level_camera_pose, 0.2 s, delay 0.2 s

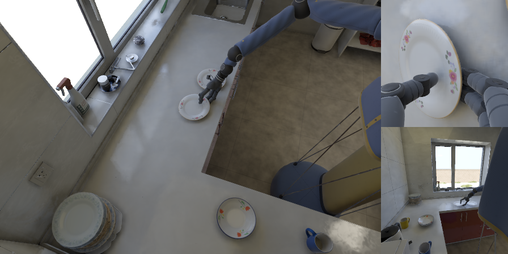R 60 1224 928, -51 80 -31, 69 60 41, 18, tips 0 -22 177, 15 18 177, -15 18 177. Base. Camera 1253, -2 86 51, 100 2 0
R515806482449580469569560541018t500500500i500500500m500500500 B500500500

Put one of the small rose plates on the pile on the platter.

R512806480448580469569560540022t500500501i500504501m500503501 B500500501
